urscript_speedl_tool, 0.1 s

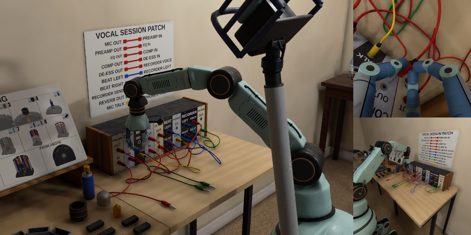R -150 671 1516, 1 100 0, -50 1 -87, 6, tips 0 -16 145, 7 6 143, -7 5 144. Base. Camera 782, 0 33 94, 100 0 0

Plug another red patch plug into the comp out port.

speedl(in_tool([-0.017, -0.009, 0.000, 0.02, -0.06, 0.00]), a=5)
rq_move(242)
set_thumb([0.000, 0.000, 0.000])
set_index([0.000, 0.000, 0.000])
set_middle([0.000, 0.000, 0.000])
set_base([0.000, 0.000, 0.00])
